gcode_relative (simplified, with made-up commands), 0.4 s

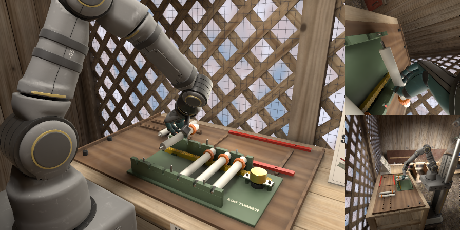R 469 1 975, 48 2 -88, -1 100 2, 17, tips 13 24 104, 18 54 105, 3 54 105. Base. Camera -118 -438 1300, 74 59 -34, 61 -79 -4

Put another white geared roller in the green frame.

G91 G1 X-10.2 Y-11.6 Z-26.7 A-0.2 B0.2 C-0.1 S2.2
